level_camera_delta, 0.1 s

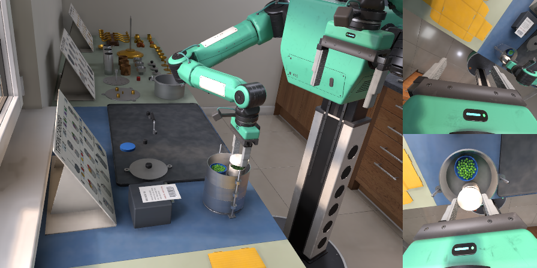R 180 571 981, 1 100 1, -31 0 95, 58. L 295 217 667, 0 100 1, -60 -1 80, 110. Base. Camera 1504, 5 46 89, 99 -10 0

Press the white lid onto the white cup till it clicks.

R499503501500500500490 L500500501500500500500 B500500500
